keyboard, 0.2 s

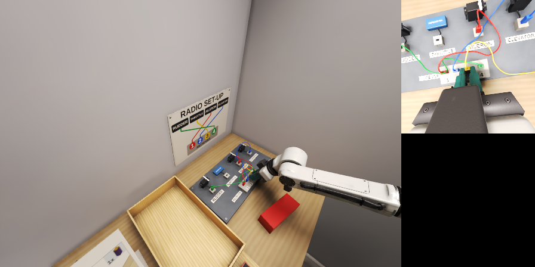R 253 600 441, -35 87 34, 70 0 72, 12. Base. Head -45 38. Camera 654, 0 61 79, 100 0 0

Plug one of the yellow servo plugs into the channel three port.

> f2 w1 x12
